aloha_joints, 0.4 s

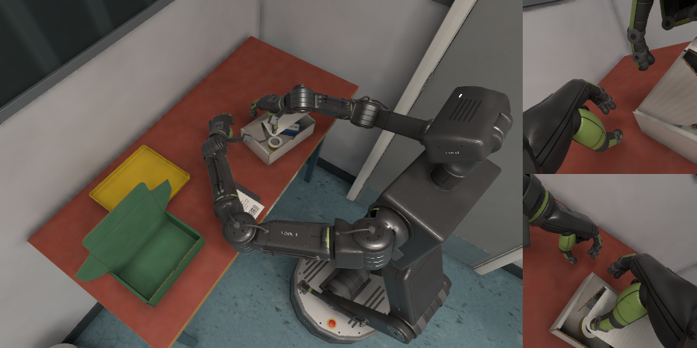R joints 67 -1 -52 85 21 -97 52, 567 66 1060, 9 4 -100, 99 8 9, 81, tips 15 -2 125, 23 94 125, 6 94 126, -10 40 66, -21 39 59. L joints 72 39 -76 69 109 -32 -21, 660 141 991, 16 -42 -89, -78 50 -38, 34, tips 15 -22 124, 23 -71 125, 6 -71 125, -10 -40 66, -21 -39 59. Torso joints 457. Base. Camera 44 604 1969, 35 -37 -86, -68 -73 3
[1.263, 0.689, -1.329, 1.204, 1.900, -0.557, -0.369, 0.36, 0.015, -0.022, 0.124, 0.023, -0.071, 0.125, 0.006, -0.071, 0.125, -0.010, -0.040, 0.066, -0.021, -0.039, 0.059, 1.161, -0.018, -0.916, 1.485, 0.374, -1.693, 0.907, 0.85, 0.015, -0.002, 0.125, 0.023, 0.094, 0.125, 0.006, 0.094, 0.126, -0.010, 0.040, 0.066, -0.021, 0.039, 0.059, 0.457, 0.000, 0.000, 0.000]

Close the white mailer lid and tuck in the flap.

[1.184, 0.519, -1.181, 0.949, 2.021, -0.715, -0.918, 0.36, 0.015, -0.022, 0.124, 0.023, -0.071, 0.125, 0.006, -0.071, 0.125, -0.010, -0.040, 0.066, -0.020, -0.039, 0.059, 1.268, -0.023, -0.990, 1.331, 0.563, -1.723, 0.979, 0.82, 0.014, 0.001, 0.125, 0.024, 0.094, 0.125, 0.006, 0.094, 0.126, -0.010, 0.040, 0.066, -0.021, 0.040, 0.058, 0.457, 0.000, 0.000, 0.000]
